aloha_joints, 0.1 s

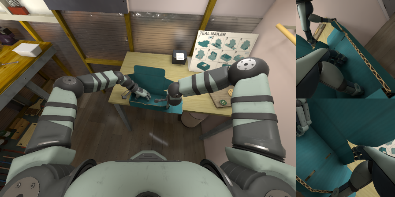R joints 106 19 49 112 58 35 11, 490 -131 911, 1 1 -100, 98 -20 1, 81, tips 11 -25 94, 17 105 93, 3 101 98, -10 100 96. L joints 88 19 60 70 29 -32 -122, 516 38 874, 1 -1 -100, 11 99 -1, 71, tips 14 4 104, 18 -79 105, 4 -80 104, -10 -81 102. Torso joints 804. Base. Head 0 58. Camera 118 -1 1523, 53 0 -85, 0 -100 0
[1.539, 0.339, 1.046, 1.214, 0.497, -0.562, -2.132, 0.88, 0.014, 0.004, 0.104, 0.018, -0.079, 0.105, 0.004, -0.080, 0.104, -0.010, -0.081, 0.102, 1.844, 0.338, 0.853, 1.952, 1.004, 0.618, 0.193, 1.00, 0.011, -0.025, 0.094, 0.017, 0.105, 0.093, 0.003, 0.101, 0.098, -0.010, 0.100, 0.096, 0.804, 0.000, 0.000, 0.000, 0.001, 1.011]

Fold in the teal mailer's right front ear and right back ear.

[1.509, 0.330, 1.034, 1.180, 0.488, -0.572, -2.146, 0.85, 0.013, 0.001, 0.104, 0.018, -0.080, 0.105, 0.004, -0.079, 0.105, -0.010, -0.081, 0.102, 1.839, 0.317, 0.859, 1.935, 1.011, 0.609, 0.203, 1.00, 0.013, -0.023, 0.096, 0.017, 0.103, 0.094, 0.003, 0.100, 0.099, -0.010, 0.099, 0.097, 0.803, 0.000, 0.000, 0.000, 0.001, 1.011]
